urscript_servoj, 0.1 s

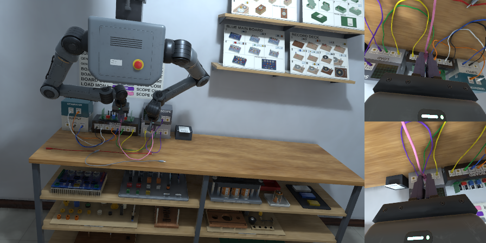R joints 64 31 -130 126 -38 -86 162, 290 -147 950, 62 -2 -78, 3 100 0, 10. L joints 27 34 -91 127 24 -93 66, 291 49 995, 42 -1 -91, 2 100 0, 10. Torso joints 605. Base. Camera -1290 -130 1549, 94 -12 -32, -9 -99 11
servoj([1.1212, 0.5481, -2.2655, 2.1926, -0.6686, -1.4973, 2.8344]) # right
rq_move(228) # right
servoj([0.4628, 0.5874, -1.5796, 2.2183, 0.4173, -1.6273, 1.1434]) # left
rq_move(228) # left
set_torso([0.605])
set_base([0.000, 0.000, 0.0000])

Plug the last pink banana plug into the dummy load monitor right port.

servoj([1.1172, 0.5470, -2.2619, 2.1920, -0.6677, -1.4990, 2.8317]) # right
rq_move(255) # right
servoj([0.4634, 0.5907, -1.5812, 2.2208, 0.4170, -1.6274, 1.1444]) # left
rq_move(255) # left
set_base([-0.001, -0.047, 0.0019])
